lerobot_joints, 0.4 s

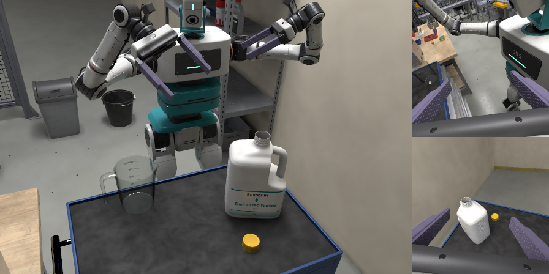R joints 93 43 -36 89 -103 89 29, 597 -217 385, 74 43 -51, 34 -90 -27, 128. L joints 94 52 -47 97 -34 91 -42, 335 113 345, -25 -82 -51, -94 34 -9, 128. Torso joints 372. Camera 1402 -528 791, -75 35 -56, 39 92 4
{"right_j1.pos": 93.5, "right_j2.pos": 42.6, "right_j3.pos": -35.8, "right_j4.pos": 89.4, "right_j5.pos": -103.3, "right_j6.pos": 88.6, "right_j7.pos": 28.8, "right_grip.pos": 100, "left_j1.pos": 94.0, "left_j2.pos": 51.7, "left_j3.pos": -47.2, "left_j4.pos": 97.2, "left_j5.pos": -33.8, "left_j6.pos": 91.4, "left_j7.pos": -41.8, "left_grip.pos": 100, "t1.pos": 371.6}

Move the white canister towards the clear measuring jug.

{"right_j1.pos": 99.8, "right_j2.pos": 28.3, "right_j3.pos": -47.7, "right_j4.pos": 82.7, "right_j5.pos": -114.2, "right_j6.pos": 90.0, "right_j7.pos": 31.0, "right_grip.pos": 100, "left_j1.pos": 93.9, "left_j2.pos": 51.7, "left_j3.pos": -47.2, "left_j4.pos": 97.3, "left_j5.pos": -33.8, "left_j6.pos": 91.4, "left_j7.pos": -41.8, "left_grip.pos": 100, "t1.pos": 371.6}
